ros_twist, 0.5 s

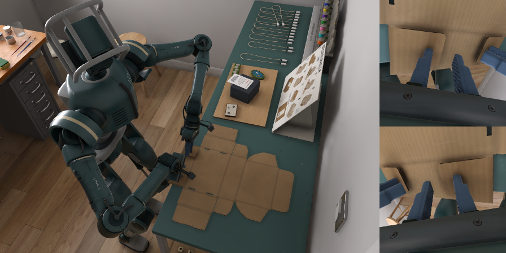R 339 -28 30, 1 45 -89, 0 -89 -45, 31. L 333 76 31, 0 -46 -89, 1 -89 46, 31. Base. Camera 700 -740 1220, -26 61 -75, 94 34 -5

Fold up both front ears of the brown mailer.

right_twist: {linear: {x: 0.007, y: -0.002, z: 0.072}, angular: {x: -0.08, y: 0.00, z: 0.01}}
right_gripper: {position: 0.031}
left_twist: {linear: {x: 0.005, y: 0.003, z: 0.070}, angular: {x: 0.09, y: 0.00, z: 0.00}}
left_gripper: {position: 0.031}
cmd_vel: {linear: {x: 0.000, y: 0.000}, angular: {z: 0.000}}
